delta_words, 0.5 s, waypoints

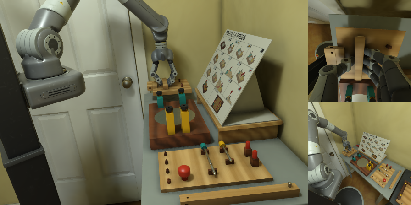R 17 356 1205, 0 100 0, 100 0 2, 18, tips 0 -23 175, 30 18 178, 0 18 178, -30 18 178. Base. Camera 461, -4 36 93, 99 11 0

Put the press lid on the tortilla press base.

R right 7 up 92 near 97 cw 30 close 15t500530486i500484494m500483493r500483494 B500500500
